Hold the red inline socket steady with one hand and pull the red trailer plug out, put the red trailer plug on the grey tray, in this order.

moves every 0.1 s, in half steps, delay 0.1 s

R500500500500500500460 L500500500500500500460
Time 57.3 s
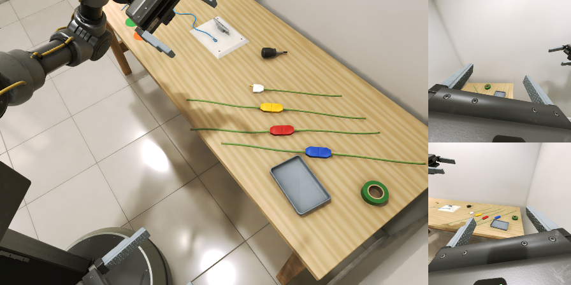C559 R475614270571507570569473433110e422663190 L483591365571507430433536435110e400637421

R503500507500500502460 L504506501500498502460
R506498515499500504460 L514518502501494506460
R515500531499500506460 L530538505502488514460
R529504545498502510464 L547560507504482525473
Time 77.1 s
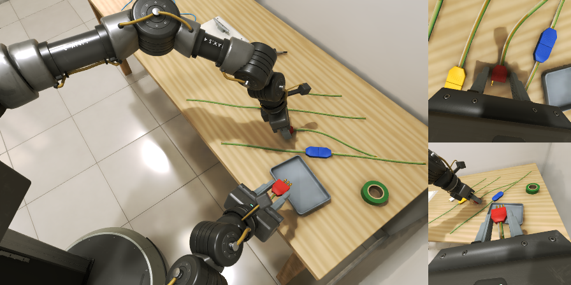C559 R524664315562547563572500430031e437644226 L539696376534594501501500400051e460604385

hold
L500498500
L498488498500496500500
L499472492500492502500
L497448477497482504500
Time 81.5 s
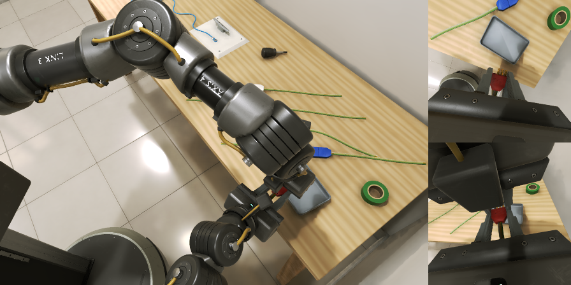C559 R524664315562547563572500430031e437643226 L527664318513598514572500430031e471579343

hold
R498500500500500500516
hold
hold
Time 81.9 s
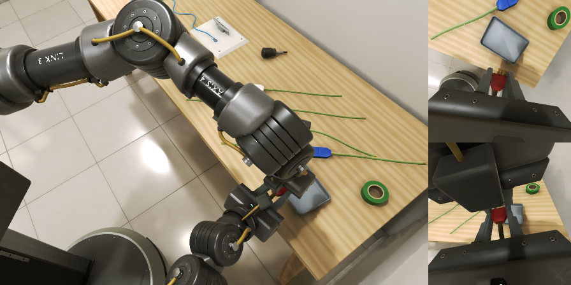C559 R524664315562547563571500430032e437644226 L527664318513598514572500430031e471578343

hold
hold
hold
R498498498
R493494493
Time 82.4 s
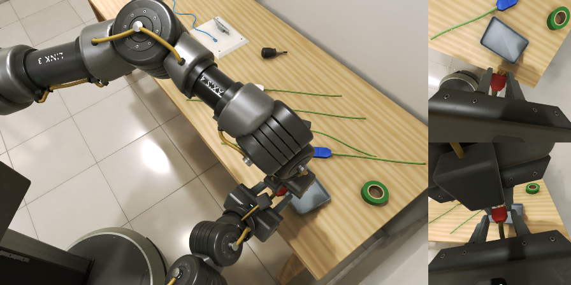C559 R524664315562547563572500430047e437644226 L527663318513598514572500430031e471578343

R476486482
R457474467 L500498500500502500500
R434468455500500500523 L499492504500508500500
R418464453e476546446 L501484508500516498500
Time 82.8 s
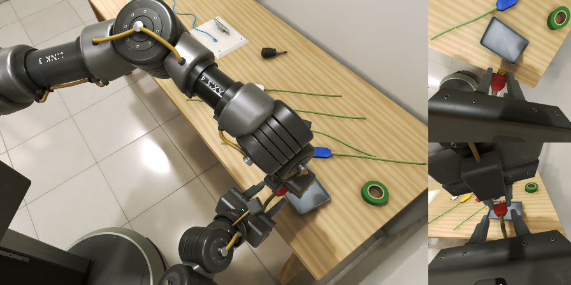C559 R517660310562547563571500430047e435649218 L527663318513598513570500429031e471578343

R419468459e474542458 L504476515500526498500
R433478473 L507468519500534498500
R460488486 L508462524498538500500
R481496495 L508464526500540500500
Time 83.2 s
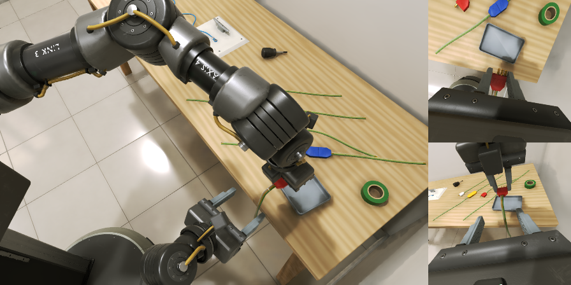C559 R504655303562547563571500430070e431655211 L528658322517598510554500416031e469574349

L508464526500542500500
L508466528500542500500
L508464528498542498500
L510466528500542498500
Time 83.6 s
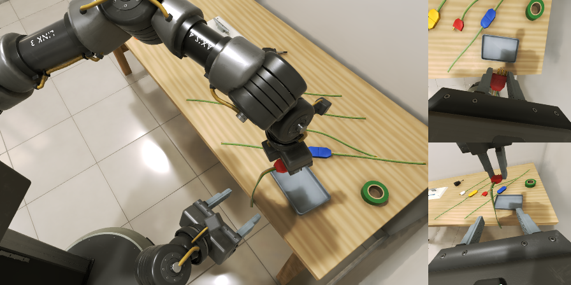C559 R503655303562547563571500430070e431656211 L530651327520598505529499404031e467569356

L510468530500540498500
L510470530500540500500
L509470532500542500500
L509472534500542498500
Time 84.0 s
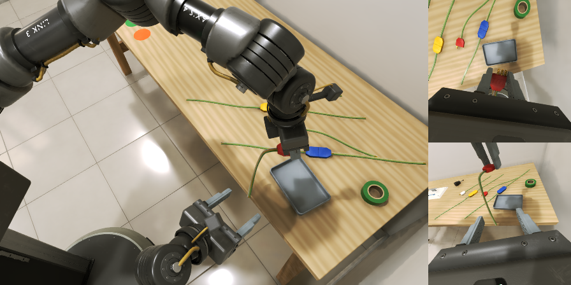C559 R503655303562547563572500430070e431656211 L532645333521598500501499400031e464565362

L509472534500542498500
L509476536500540498500e490498527
L511478536500542498500e494506523
L511484536500542500500e497508518
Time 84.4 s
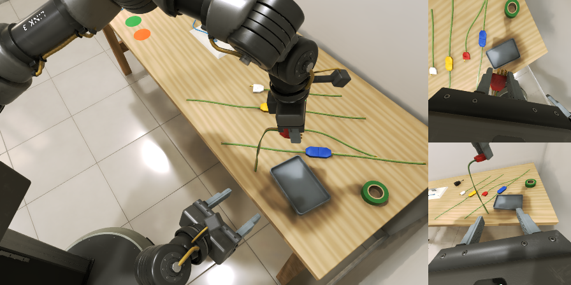C559 R503655303562547563572500430070e431656211 L534640340521598494473500404031e462564367

L514496528500538500500e501510508
L516514513500534500500e511522496
L522544489500528498500e521540483
L527574468500522498500e530552466
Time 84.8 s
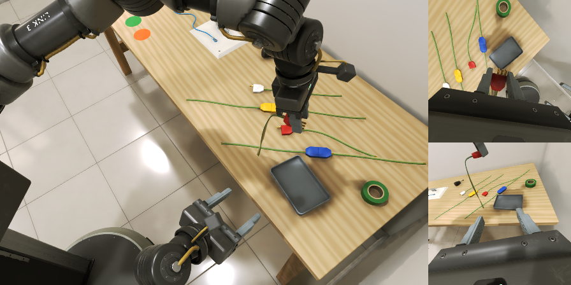C559 R503655303562547563572500430070e431656211 L537642343519597489452499412031e464568366

L529596456500518498500
L527606454500514500500
L523610455500514498500
L523612459500514498500
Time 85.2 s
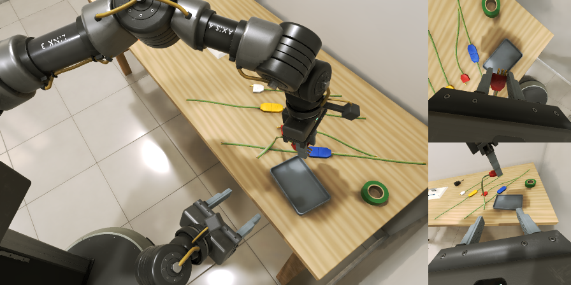C559 R503655303562547563571500430070e431656211 L542662334518598487442500418031e469581357

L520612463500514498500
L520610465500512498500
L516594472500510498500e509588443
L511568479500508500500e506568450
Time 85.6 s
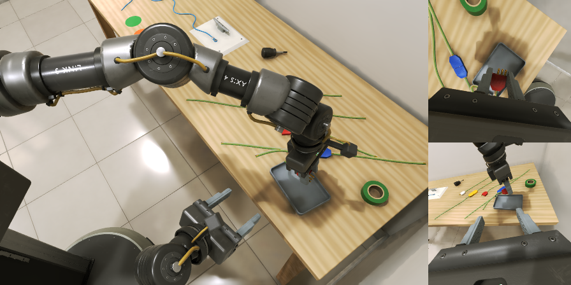C559 R503655303562547563571500430070e431656211 L546683328517597486435500424031e473597346

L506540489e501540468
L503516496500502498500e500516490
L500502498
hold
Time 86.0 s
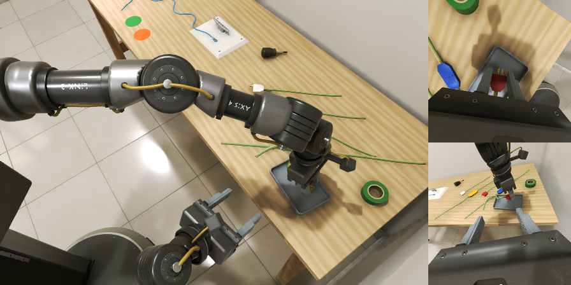C559 R503655303562547563572500430070e431656211 L547688326518597485434501425031e473602342

hold
hold
hold
L498500498500506502500
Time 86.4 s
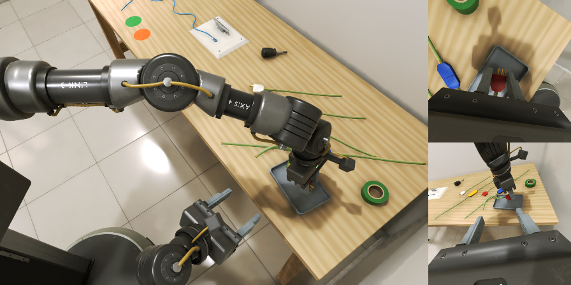C559 R503655303562547563572500430070e431656211 L547688326517597485434501425031e473603342

L497504495500514502500
L497510491500524500500
L498514490500532500500
L496518489500538500500
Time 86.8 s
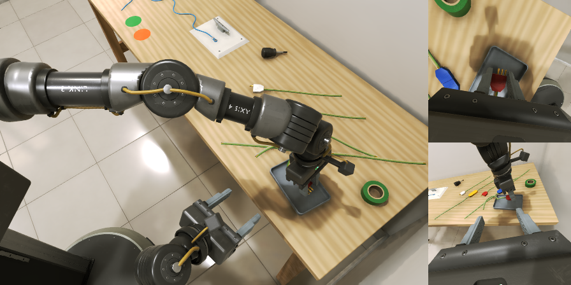C559 R503655303562547563572500430070e431656211 L546689325515597483424500435031e473604340

L494520489498538500500
L495520493498532500500
L497520495500524500500
L499516496500514500500
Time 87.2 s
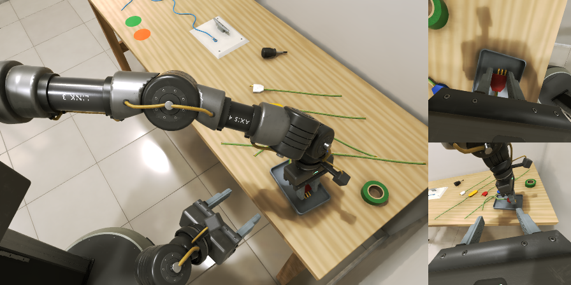C559 R503655303562547563572500430070e431656211 L546693323510597480412500453031e472609337

L499512496500506500500
hold
hold
hold
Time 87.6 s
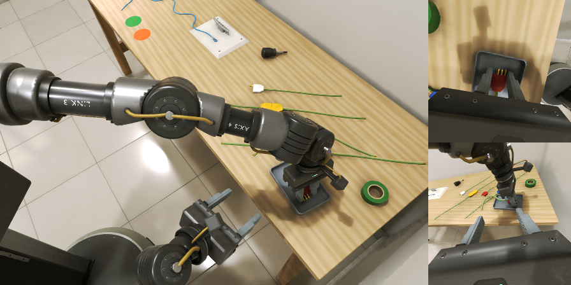C559 R503655303562547563572500430070e431656211 L545695323510597479410500456031e472611336

L500498502500500500516
hold
hold
L500500500
L500496500
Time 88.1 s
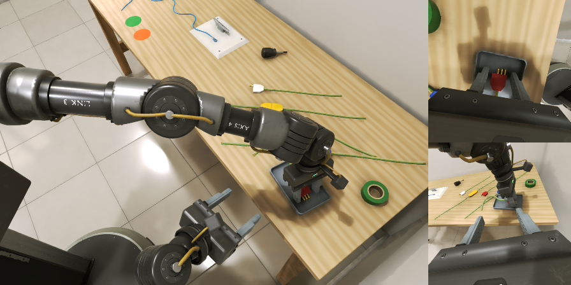C559 R503655303562547563572500430070e431656211 L546695323510597479410500456047e472610336

L500486500
L500466502
L497442504
L495420505500500500540
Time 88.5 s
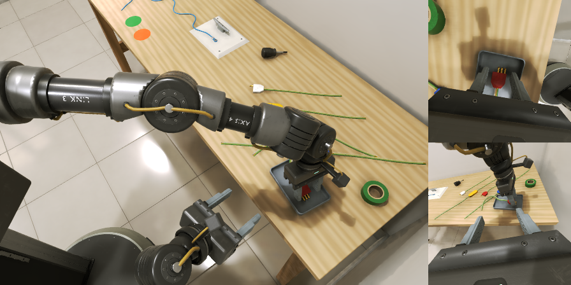C559 R503655303562547563572500430070e431656211 L546689324510597479410500456047e473605339

L495404507500500500540e500426524
L495398509500500500540e497430520
L495402509500500500540
L495418507502500500529
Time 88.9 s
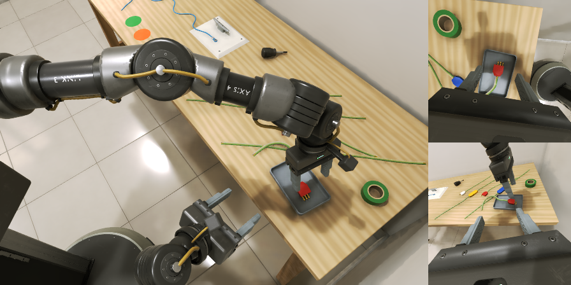C559 R503655303562547563572500430070e431656211 L545671325510597479410500456086e473590344

L495442505
L497468504
L499486504
hold
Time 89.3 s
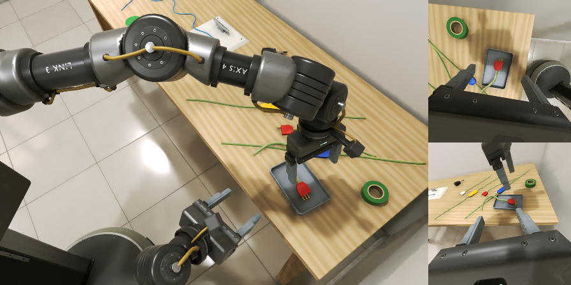C559 R503655303562547563572500430070e431656211 L544663326510597480410500456100e472585345

hold
hold
L498500498
hold
hold
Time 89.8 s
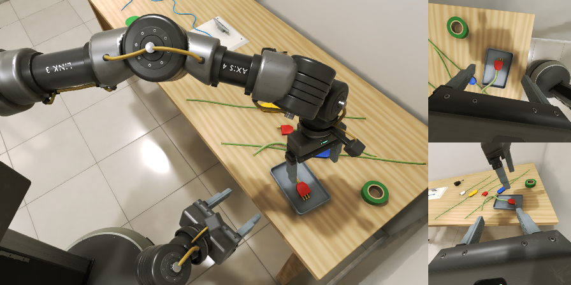C559 R503655303562547563572500430070e431656211 L544663326510597480410500456100e472585344

hold
hold
hold
hold
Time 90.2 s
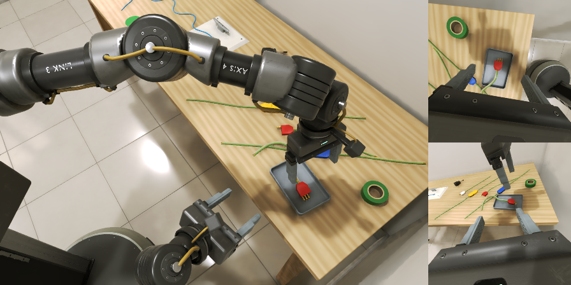C559 R503655303562547563572500430070e431656211 L544663326510597480410500456100e472585344

hold
hold
hold
hold
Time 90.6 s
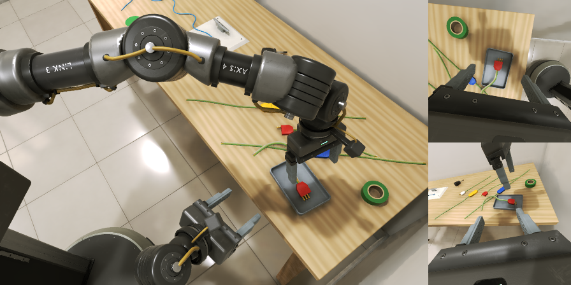C559 R503655303562547563572500430070e431656211 L544663326510597480410500456100e472585344

done
